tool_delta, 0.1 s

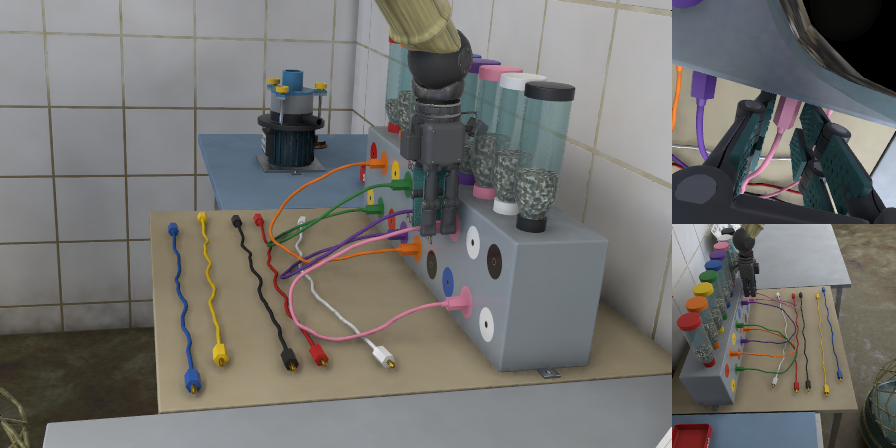R 161 356 1105, 6 100 2, 23 1 -97, 25. Base. Camera 503, 2 32 95, 100 -5 0

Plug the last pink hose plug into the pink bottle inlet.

R488500500 B500500500
